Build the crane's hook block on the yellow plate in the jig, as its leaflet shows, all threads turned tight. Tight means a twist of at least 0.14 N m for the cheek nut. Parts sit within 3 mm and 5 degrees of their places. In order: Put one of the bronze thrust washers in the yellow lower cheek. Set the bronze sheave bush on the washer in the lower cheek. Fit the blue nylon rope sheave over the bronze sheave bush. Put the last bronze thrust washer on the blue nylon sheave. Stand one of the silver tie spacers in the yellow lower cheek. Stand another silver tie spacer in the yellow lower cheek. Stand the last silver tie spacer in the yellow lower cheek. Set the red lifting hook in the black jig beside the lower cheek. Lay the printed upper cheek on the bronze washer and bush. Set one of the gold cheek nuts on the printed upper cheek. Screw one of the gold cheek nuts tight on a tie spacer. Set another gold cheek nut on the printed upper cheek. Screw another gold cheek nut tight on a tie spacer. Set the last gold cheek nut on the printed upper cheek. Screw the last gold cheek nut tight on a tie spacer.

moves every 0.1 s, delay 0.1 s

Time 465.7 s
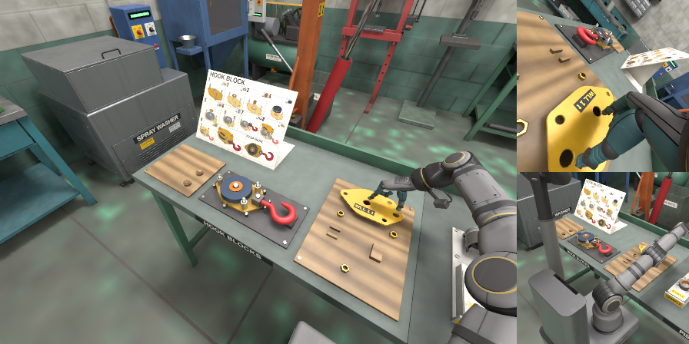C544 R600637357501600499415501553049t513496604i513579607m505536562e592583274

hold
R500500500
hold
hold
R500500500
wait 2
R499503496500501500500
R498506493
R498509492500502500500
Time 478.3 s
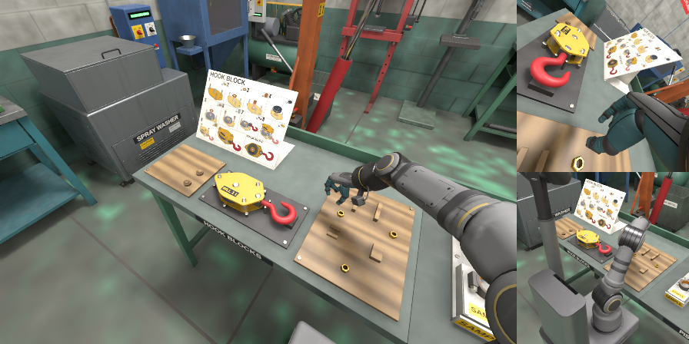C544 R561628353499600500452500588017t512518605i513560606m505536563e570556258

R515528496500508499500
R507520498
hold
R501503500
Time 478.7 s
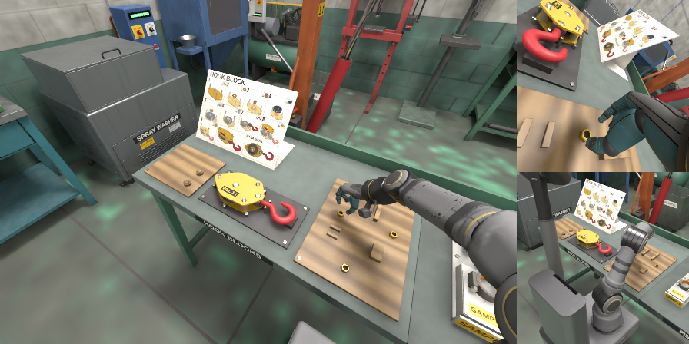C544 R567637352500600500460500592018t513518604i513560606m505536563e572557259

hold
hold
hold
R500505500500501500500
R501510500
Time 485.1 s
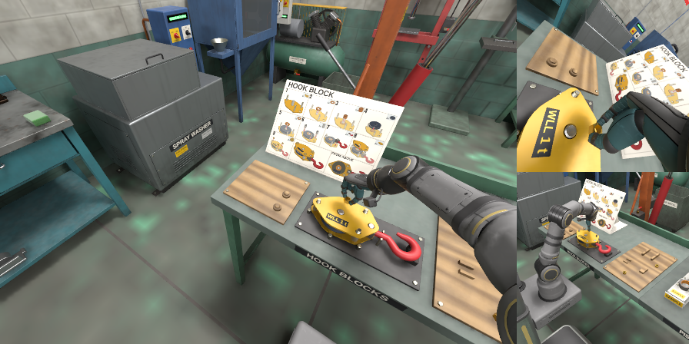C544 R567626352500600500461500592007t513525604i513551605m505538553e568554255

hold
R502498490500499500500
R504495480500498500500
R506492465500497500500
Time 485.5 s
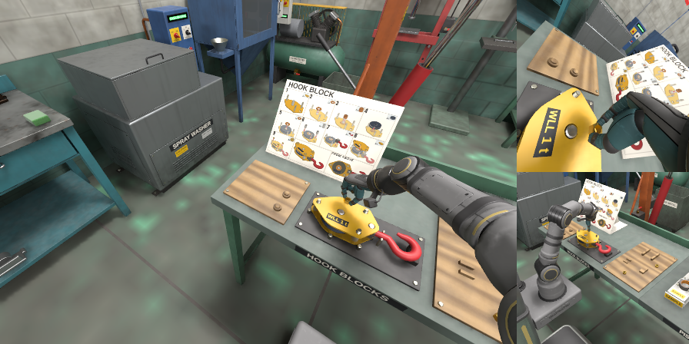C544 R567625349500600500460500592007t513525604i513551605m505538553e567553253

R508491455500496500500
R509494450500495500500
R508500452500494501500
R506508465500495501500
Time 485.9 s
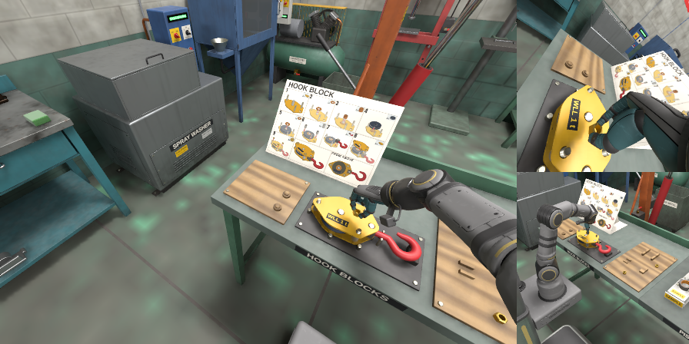C544 R570623335500600500456500590007t513525604i513551605m505538553e559549244

R504514479500496501500
R503512491
R502507497
hold
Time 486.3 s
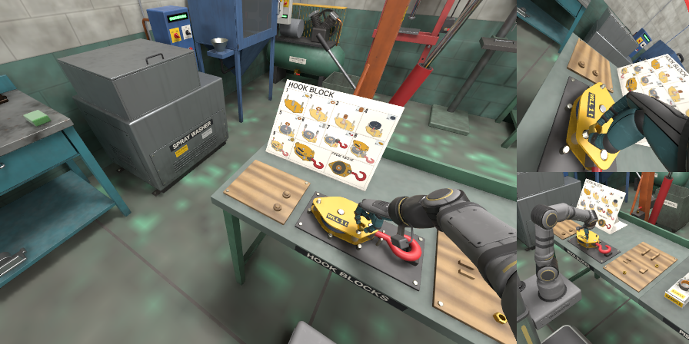C544 R571627329500600500453499588007t513525604i513551605m505538553e557549242

hold
hold
R500502501
R500504502
R500506502
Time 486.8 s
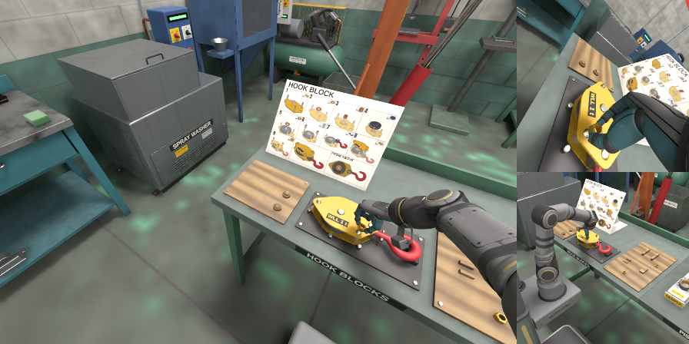C544 R571628329500600500453500588007t513525604i513551605m505538553e557549242

R500506501
R500507501
R500507500
hold
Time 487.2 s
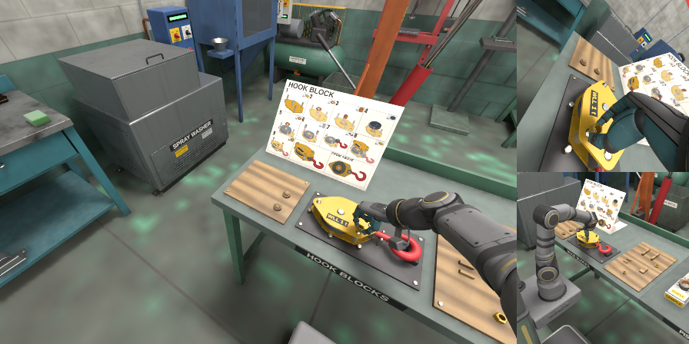C544 R570630330500600500453500588007t513525604i513551605m505538553e559549243

hold
hold
R501501500500514500500
R501500499500528500500
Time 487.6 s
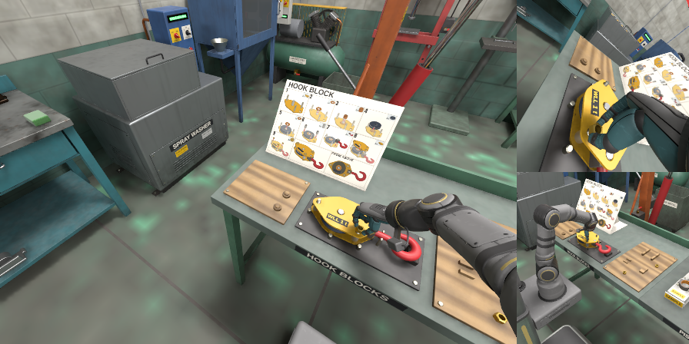C544 R570630330500600500455500589007t513525604i513551605m505538553e558549243

R501500499499542500500
R501500499500549500500
R502500499500553500500e462500488
R501499499501554500500
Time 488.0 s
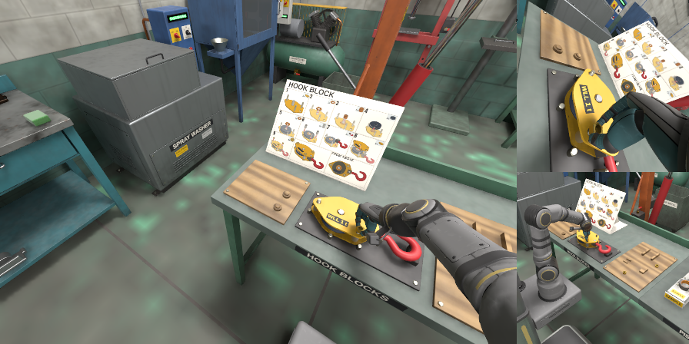C544 R571630329500600499503501600007t512525604i513551605m505538553e548548238

R501499500501554500500
R501499500500557500500e419524518
R501500500499564500500
R502502499499571500500
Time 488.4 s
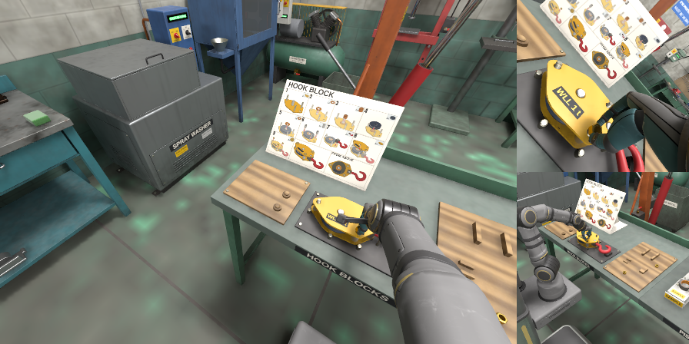C544 R570629329499600500562500579007t512525604i513552605m505538553e525554241

R502503499499574499500
R501503499499576499500t504514495
R501503499499576499500
R501502499499576500500
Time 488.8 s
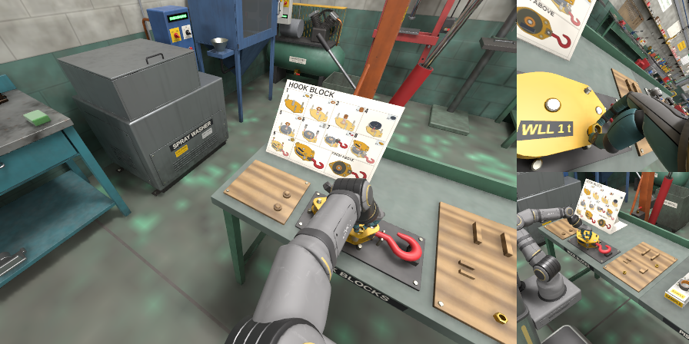C544 R571630329500600500600500507007t513526604i513552605m505538553e504576259

R501502500500576500500
R501502500500576500500
R501502500499575500500e546513553
R501502500499570501500e554498542
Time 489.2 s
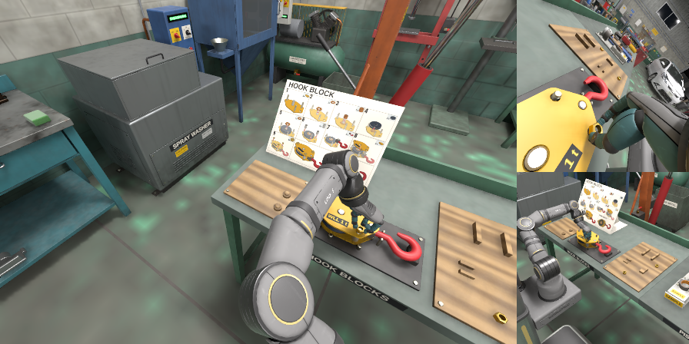C544 R571630329500600501571500429006t513526604i513552605m505538553e511587278

R501501500499560501500e552489530
R501500500500545501500e540489518
R501500500500527501500
hold
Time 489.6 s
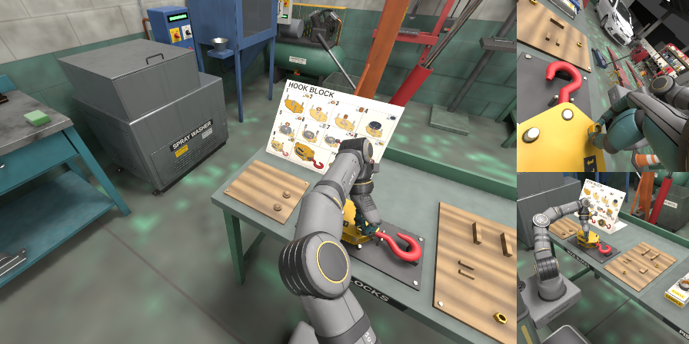C544 R571630329500600499521499402007t514525604i513551605m505538553e525585286

hold
hold
hold
R501500501501498500500t501511497i502488496
R500499501501496500500t501504499i501495499
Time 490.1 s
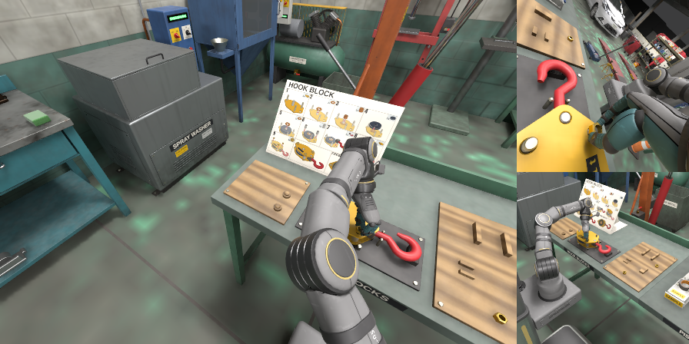C544 R571630329500600499517499402007t514525604i513551605m505538553e526584286

R500498501501492500500t500499500i500501500
R500497501501485500500t500499500i500501500
R500497501501475501500t500498500i500501500
R501496500501463501500t500497500i500501500
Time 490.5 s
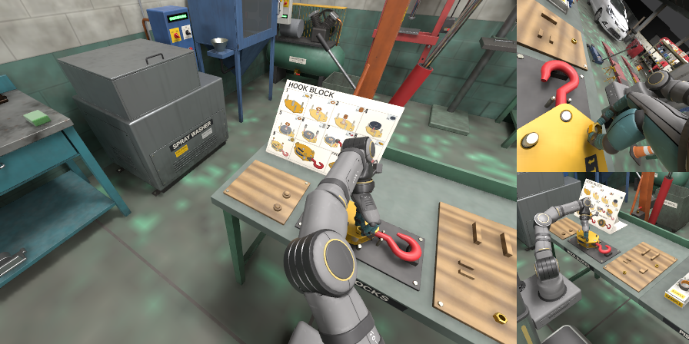C544 R570630329500600500527500404009t514524604i513554605m505538553e523583284

R501497500501448500500t500496500i500502499e472478466
R502497500501436500500t500498500i500502499
R501498500500428499500
R501499500500424499500
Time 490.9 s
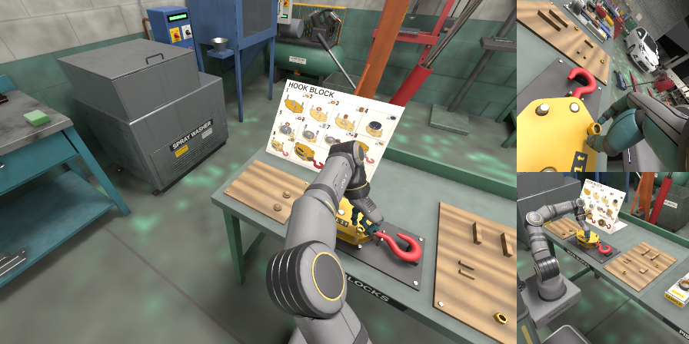C544 R571629329499600501575501434014t514521604i513557605m505538553e515575272

R501499499500423499500i500502500m500499503e499455434
R501500499500423500500t499499501m500499506
R501500499500423500500i500502501m500499506
R501501500501424500500m500500505
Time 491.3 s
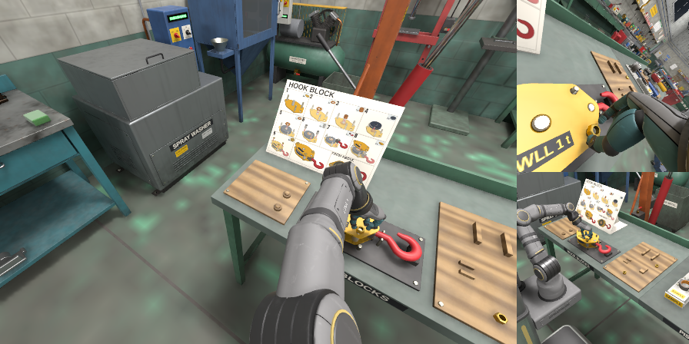C544 R571628329499600500599501514015t513520604i513558605m505536557e518560251

R500501500501429500500m500500502
R500502500501436500500m500500502
R500504500500442500500m500500502
R501504501500448499500
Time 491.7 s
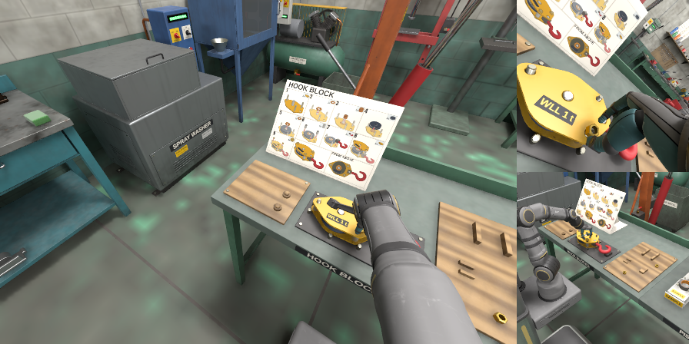C544 R571628329499600500560500580016t513520605i513560606m505536561e539549237

R502503501500452499500
R502502500500453499500
R502500500501450500500
R502499501501446500500
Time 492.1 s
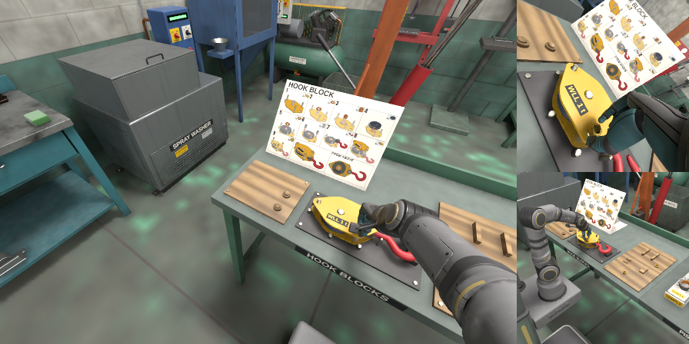C544 R571629329499600499510501600016t513520605i513560606m505536562e550548237

R501498502502441500500
R501498502502434500500
R501498501502428500500
R502499500501425501500
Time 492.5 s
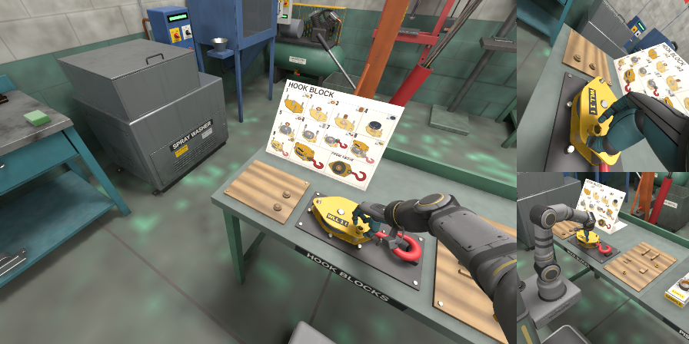C544 R570629329500600499446501584016t513520605i513560606m505536562e560550246

R502500499501424501500
R501500499500423501500
R501500499500423500500
R501501499500424500500
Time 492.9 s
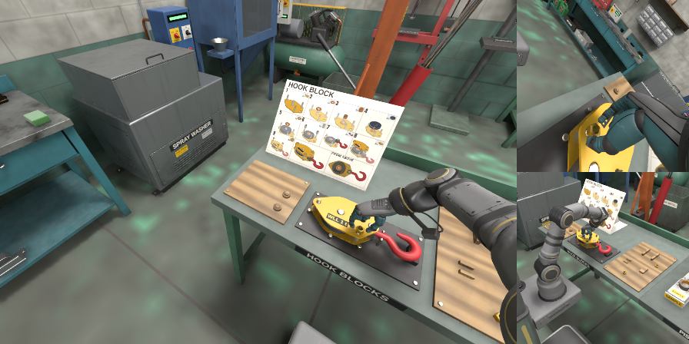C544 R570629329500600500401500513016t513520605i513560606m505536562e573558261

R502503499500428500500
R501504499500438500500
R501503500500453500500
R500502500500472500500
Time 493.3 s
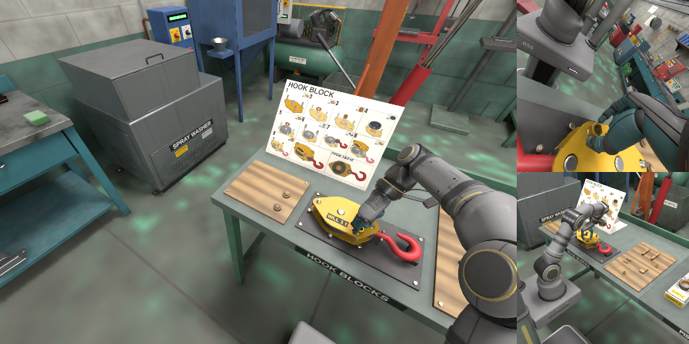C544 R571630329500600500421500439016t513520605i513559606m505536562e575567273

hold
hold
R500499499
hold
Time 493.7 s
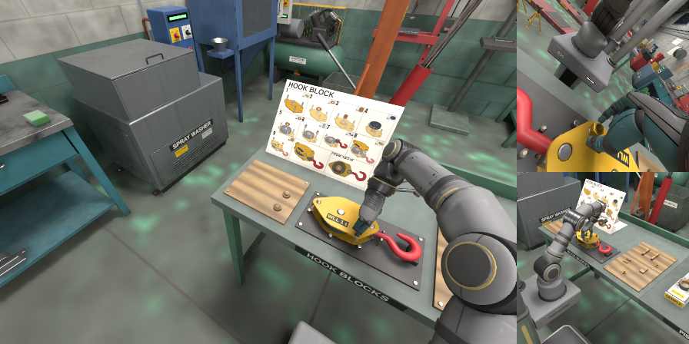C544 R571631329500600500432500426016t513520605i513559606m505536562e575569275

Rt500502500i500497500
R500499500500501500500t500506500i500494500
R500499500500502500500i500494500
R499499500500504500500t500505500i500493500
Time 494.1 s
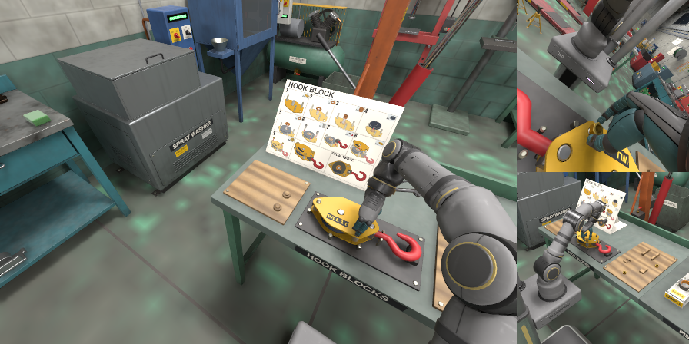C544 R571630329500600500432500427009t513524605i513555606m505536562e575569275

R500500500500507500500i501493500
R500500500500518500500t500503499i501496499
R501500500500530500500t500509497i501492497m500500499
R501500500500547501500t501515495i502486494m500500497
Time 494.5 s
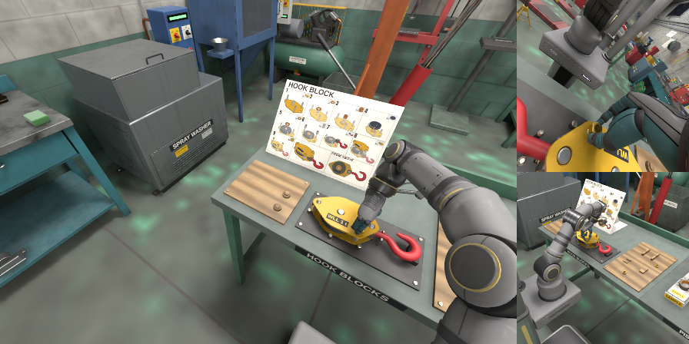C544 R570630329500600500421500439007t513524605i513552606m505536562e575567272

R501499499500562501500t502517494i502484494
R501499499500571501500t502517494m500500497
R501499499500576500500m500500497
R501499500500577500500
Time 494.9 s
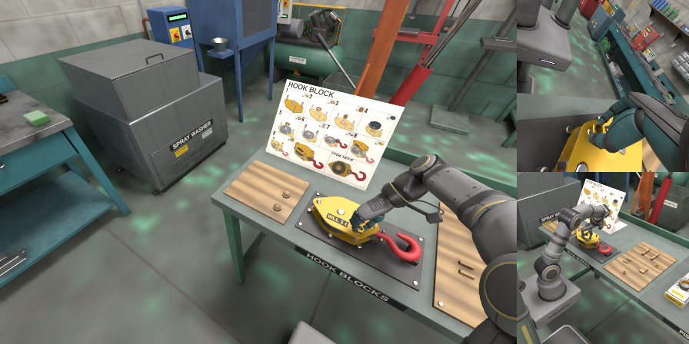C544 R570631329500600500400500508006t512525604i513551605m505537558e573558260

R501499499500578500500m500500497
R501499499500577501500
R501499499500577501500
R501500499500570500500t505517495m500500498
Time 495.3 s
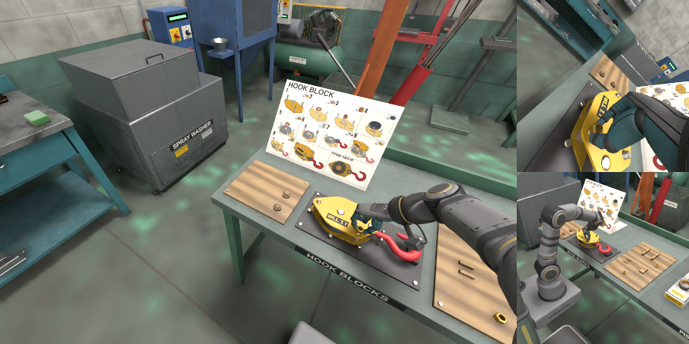C544 R570631329500600500442500581006t511526604i513552605m505537555e560550246

R501499499500563500500
R501500499500556500500
R500499499500550500500t503515495i503483494m500501499
R500499500501546499500
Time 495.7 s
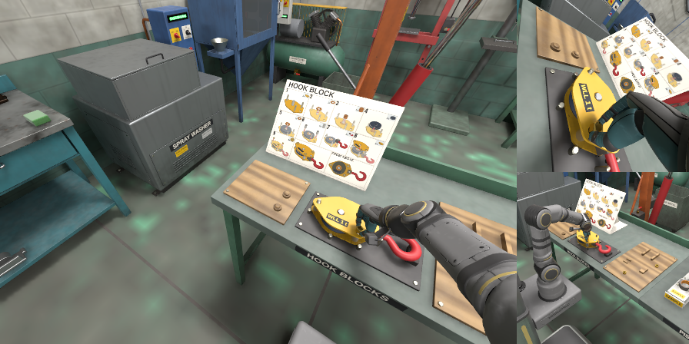C544 R571631329499600499506501600005t514527604i513553606m506537554e550548237

R500499500501543499500
R500499500500544499500e474503504
R500499500500549499500
R500499501499554499500e467507520
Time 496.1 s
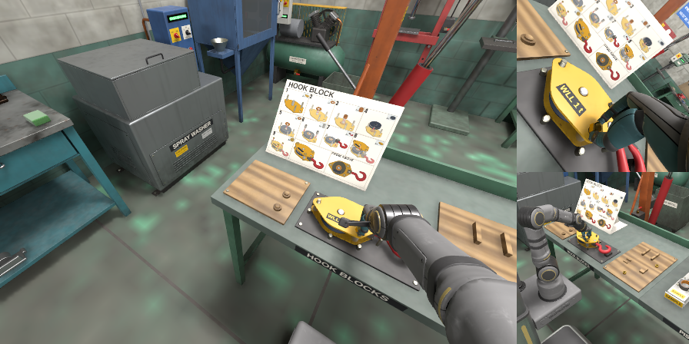C544 R571630329499600500554501584006t513527604i513553606m506538553e542549237

R501498501500561499500
R501498501500568499500
R500499500500574499500
R500500500499576500500
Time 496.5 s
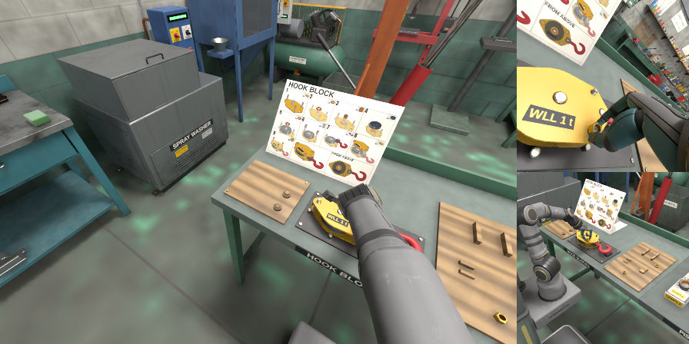C544 R571630329500600501596500527007t513525604i513552606m506538553e527555249

R499501500499577501500
R499500500499577501500e487546566
R499500500499577501500
R499500500499577501500
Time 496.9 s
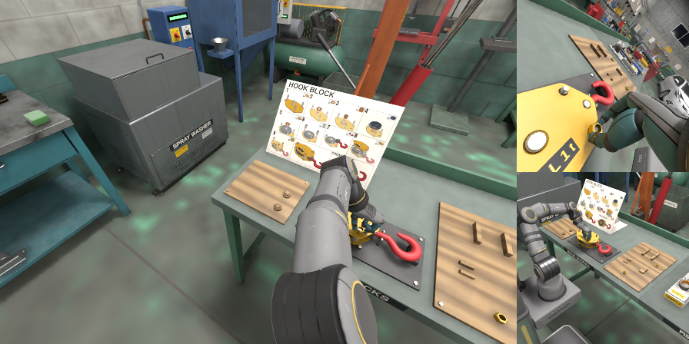C544 R571631329500600501583500444006t513526604i513552606m506538553e519570270

R499500500499570501500
R499499500499559501500e529525537
R500499500499541501500
R500499500500523500500
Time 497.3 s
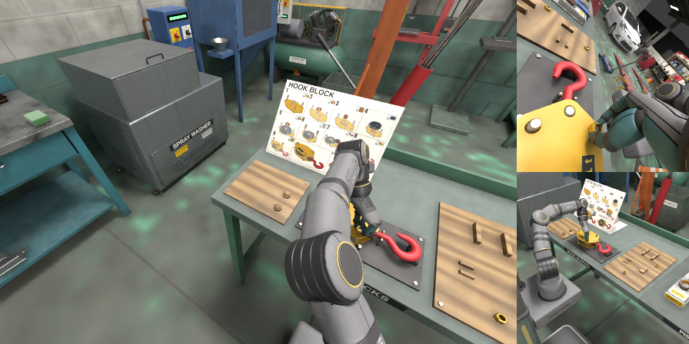C544 R570631329500600500526500404006t513526604i513551605m506538553e527579283

R500499500500510500500
hold
hold
hold
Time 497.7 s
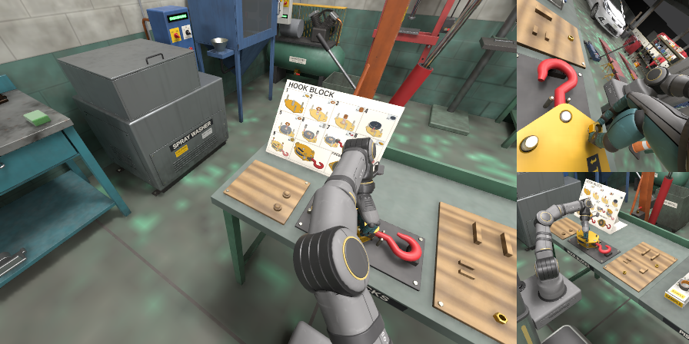C544 R570631329500600500517500402006t513525604i513551605m506538553e529580285

R500498500501498500500t502512497i502489496
R500497500501496500500t500503499i500497499
R500496500500491500500t500499500i500501500
R501495500500485500500t500499500i500501500
R501495500500475500500t500498500i500502500
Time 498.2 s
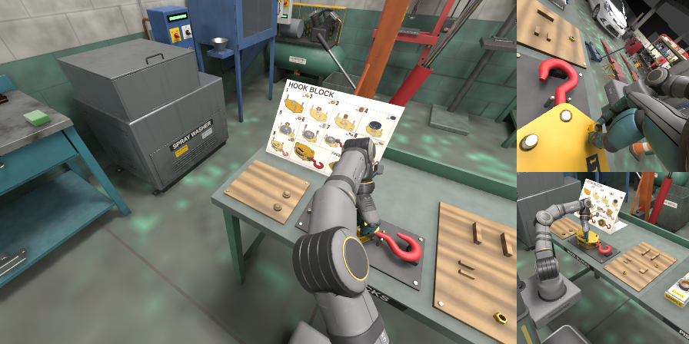C544 R570631329500600500522500403009t513524605i513553606m506538553e527579284

R501495500501463500500t500498500i500502500e483483478
R501496499501448500500t500495500i500506500m500500502e477475466
R501497499501436500500m500499505e478467453
R501498499500428500500t500498500i500503500m500500505
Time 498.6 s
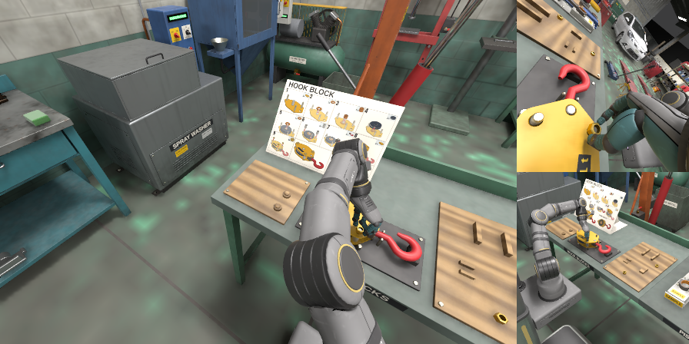C544 R571629329500600501561501421014t513521605i513557606m506537554e521573274

R501499500500424500500m500500505e497457437
R501499500500423499500m500500505
R501499500500423499500
R501499500500424499500e550457438
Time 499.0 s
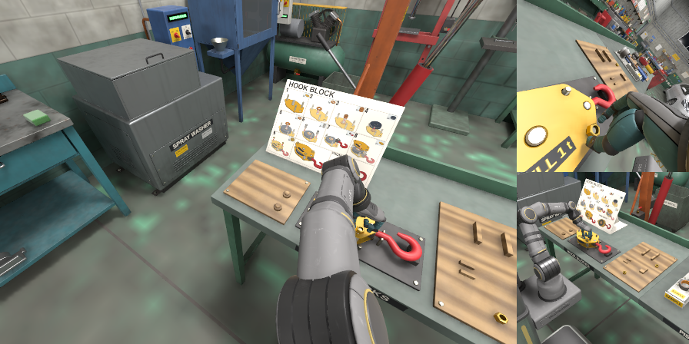C544 R571629329500600500600501493016t513519605i513559606m506537561e522558254

R500502500500426500500e556466447
R499504500500432501500e548478459
R499505500500439500500e538487471
R500502501501444500500e533492480
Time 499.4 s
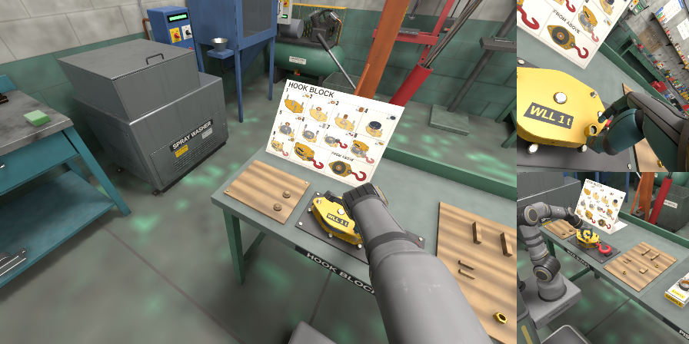C544 R571629329499600500574501568016t513519605i513559606m506537562e538549239

R501500501501449500500
R502500501501453500500
R503500500500455499500
R503500500501453499500
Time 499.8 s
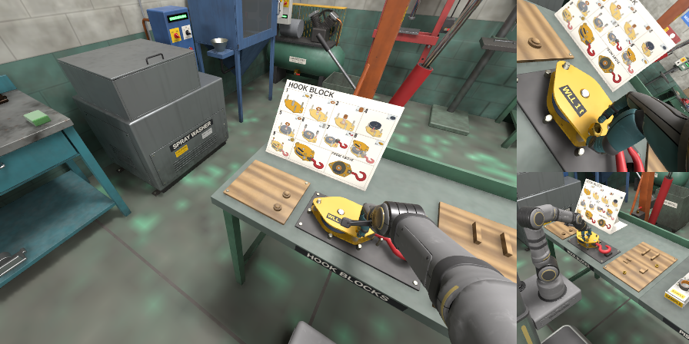C544 R570629329499600499526501597016t513519605i513559606m506537562e548548236

R502499501501448499500
R501498501502444500500
R501498502502437500500
R501498501502430501500
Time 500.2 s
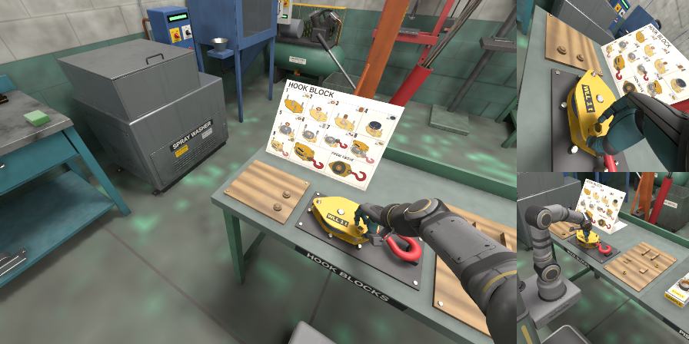C544 R570630329500600499469501595016t513519605i513559606m506537562e555549242

R501499501501425501500
R501500500501423501500
R501500500501423500500
R501500499500424500500
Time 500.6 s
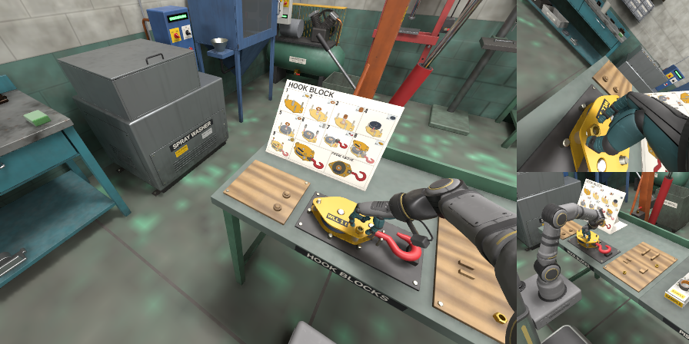C544 R570629329500600500409500541016t513520605i513559606m506537562e568555256

R500501499500424500500
R501502499500425500500
R501503500500434500500
R501503500499446500500
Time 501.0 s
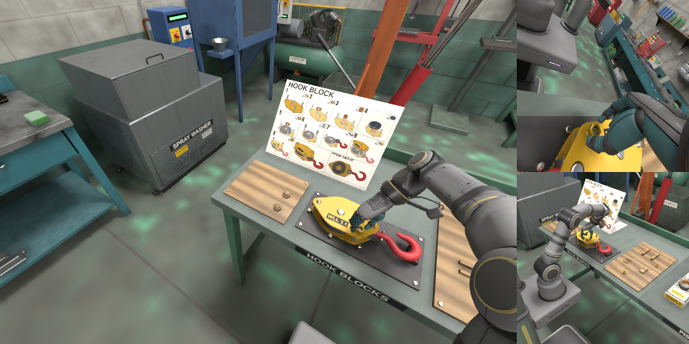C544 R570630329500600501409500458016t513520605i513559606m506537562e574565271

R500503500499465500500
hold
R501500499500493500500
R501499500
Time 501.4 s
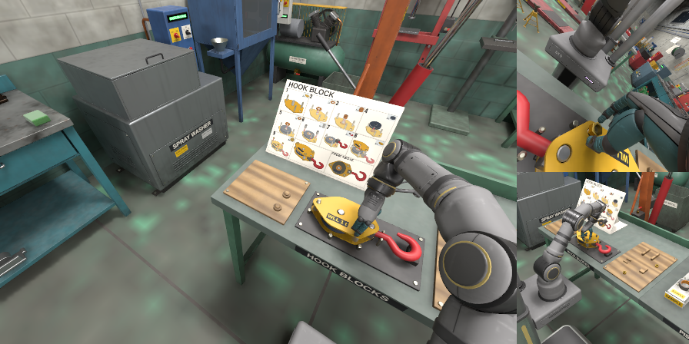C544 R570631329500600500432500426016t513520605i513559606m506537562e574569275

hold
hold
R500500500500501500500t500505500i500494500
R500500500500502500500
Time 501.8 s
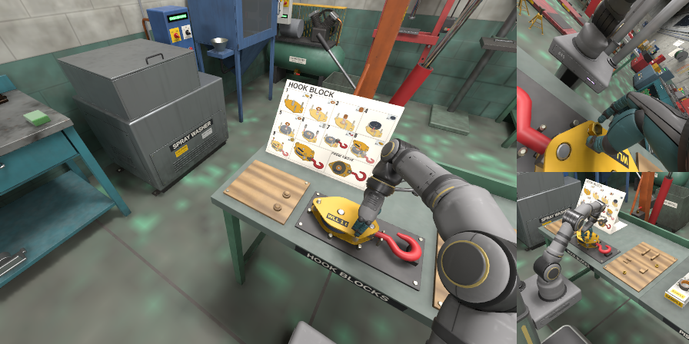C544 R570631329500600500433500426015t513520605i513558606m506537562e574569275

R500500500500505500500t500505500i500494500
R501500500500509500500t499504500i500493500
R501500500500520500500t499499500i500493500
R501500500500534500500t500504499i500495498
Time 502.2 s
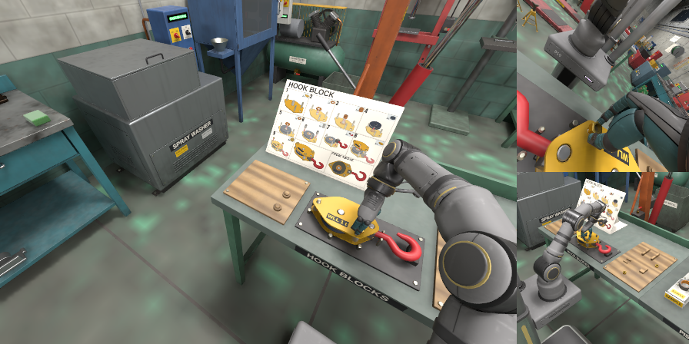C544 R570631329500600500426500432008t513524605i513553607m506537562e574568274

R501500499500551500500t501511497i502489496m500500498
R501500500500564500500t502517494i503484493m500500497
R501499500500573501500
R501499500500576501500t503517495i503484494m500500497
